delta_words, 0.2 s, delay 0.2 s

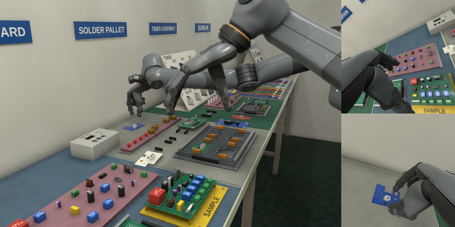R -140 329 1087, 0 100 -2, -59 1 80, 15, tips 17 25 124, 25 68 125, 6 44 75, -13 40 67. L 59 159 567, 0 100 0, 100 0 -3, 96, tips 17 13 122, 29 -106 123, 6 -107 125, -18 -107 121. Base. Camera 401, 0 30 96, 100 1 0

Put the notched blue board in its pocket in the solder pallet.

R left 12 down 27 away 12 tipaway 1 cw 10 close 1t500500500i500500500m500500500r500500500 L right 0 B500500500
